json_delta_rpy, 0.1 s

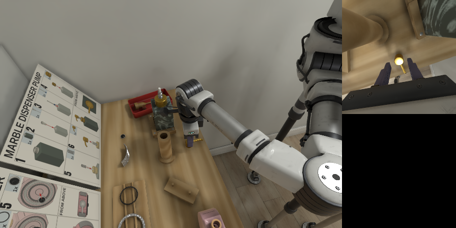R 612 88 48, -1 0 -100, 16 -99 0, 45. Base. Camera 604 512 644, 11 -67 -74, -99 -10 -6

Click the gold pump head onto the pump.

{"arm": {"position": {"x": -0.1, "y": -0.1, "z": -7.5}}}
